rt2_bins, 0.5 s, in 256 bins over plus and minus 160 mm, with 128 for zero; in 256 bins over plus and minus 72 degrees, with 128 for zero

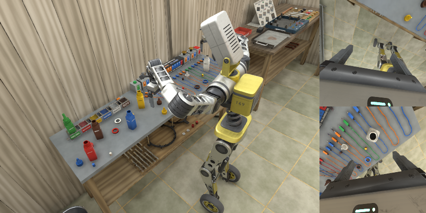R 432 -544 242, 0 0 -100, -64 -77 0, 110. L 302 316 360, 0 0 -100, 0 -100 0, 110. Base. Camera -295 1011 1095, 49 -57 -65, -80 -59 -9

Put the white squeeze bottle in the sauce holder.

0 145 102 107 128 128 87 100 128 128 128 128 128 128 0 128 128 128
